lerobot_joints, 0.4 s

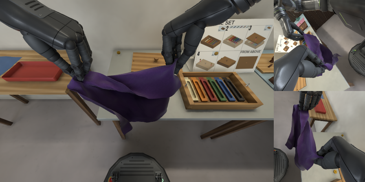R joints 124 46 -71 115 117 -83 27, 359 -89 303, -19 0 -98, 59 80 -11, 0, tips 15 38 126, 22 50 125, 4 47 126, -13 47 122, -28 49 109. L joints 115 53 -61 114 132 -87 -18, 332 136 307, 0 -1 -100, 7 100 -1, 0, tips 15 -38 126, 21 -53 126, 4 -49 127, -13 -47 122, -27 -49 110. Torso joints 177. Base. Head 0 43. Camera 160 0 469, 60 0 -80, 0 -100 0
{"right_j1.pos": 124.3, "right_j2.pos": 46.1, "right_j3.pos": -71.0, "right_j4.pos": 114.8, "right_j5.pos": 117.1, "right_j6.pos": -82.9, "right_j7.pos": 27.5, "right_grip.pos": 0, "right_thumb_x.pos": 14.8, "right_thumb_y.pos": 37.9, "right_thumb_z.pos": 125.8, "right_index_x.pos": 21.9, "right_index_y.pos": 49.7, "right_index_z.pos": 125.5, "right_middle_x.pos": 4.1, "right_middle_y.pos": 47.3, "right_middle_z.pos": 125.8, "right_ring_x.pos": -12.8, "right_ring_y.pos": 46.8, "right_ring_z.pos": 121.8, "right_little_x.pos": -28.1, "right_little_y.pos": 48.8, "right_little_z.pos": 108.8, "left_j1.pos": 115.1, "left_j2.pos": 53.0, "left_j3.pos": -60.5, "left_j4.pos": 114.2, "left_j5.pos": 132.3, "left_j6.pos": -86.9, "left_j7.pos": -18.3, "left_grip.pos": 0, "left_thumb_x.pos": 15.2, "left_thumb_y.pos": -38.4, "left_thumb_z.pos": 125.9, "left_index_x.pos": 21.0, "left_index_y.pos": -52.5, "left_index_z.pos": 126.3, "left_middle_x.pos": 4.0, "left_middle_y.pos": -49.5, "left_middle_z.pos": 127.0, "left_ring_x.pos": -12.7, "left_ring_y.pos": -46.9, "left_ring_z.pos": 121.8, "left_little_x.pos": -27.2, "left_little_y.pos": -48.8, "left_little_z.pos": 109.6, "t1.pos": 176.6, "forward.pos": 0.0, "left.pos": 0.0, "turn_left.pos": 0.0, "pan.pos": -0.1, "tilt.pos": 43.1}

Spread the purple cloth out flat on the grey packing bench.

{"right_j1.pos": 130.8, "right_j2.pos": 51.9, "right_j3.pos": -67.5, "right_j4.pos": 116.3, "right_j5.pos": 124.3, "right_j6.pos": -91.3, "right_j7.pos": 35.9, "right_grip.pos": 0, "right_thumb_x.pos": 15.7, "right_thumb_y.pos": 55.0, "right_thumb_z.pos": 120.2, "right_index_x.pos": 20.7, "right_index_y.pos": 41.0, "right_index_z.pos": 122.6, "right_middle_x.pos": 3.8, "right_middle_y.pos": 43.9, "right_middle_z.pos": 123.8, "right_ring_x.pos": -12.8, "right_ring_y.pos": 47.5, "right_ring_z.pos": 121.8, "right_little_x.pos": -28.0, "right_little_y.pos": 48.7, "right_little_z.pos": 108.7, "left_j1.pos": 120.2, "left_j2.pos": 49.5, "left_j3.pos": -59.4, "left_j4.pos": 113.1, "left_j5.pos": 132.9, "left_j6.pos": -86.7, "left_j7.pos": -9.6, "left_grip.pos": 0, "left_thumb_x.pos": 16.4, "left_thumb_y.pos": -55.7, "left_thumb_z.pos": 120.1, "left_index_x.pos": 20.2, "left_index_y.pos": -43.7, "left_index_z.pos": 123.0, "left_middle_x.pos": 4.2, "left_middle_y.pos": -44.5, "left_middle_z.pos": 124.4, "left_ring_x.pos": -12.7, "left_ring_y.pos": -46.8, "left_ring_z.pos": 121.8, "left_little_x.pos": -27.1, "left_little_y.pos": -48.8, "left_little_z.pos": 109.6, "t1.pos": 176.6, "forward.pos": 0.1, "left.pos": -0.2, "turn_left.pos": 0.0, "pan.pos": -0.2, "tilt.pos": 43.1}
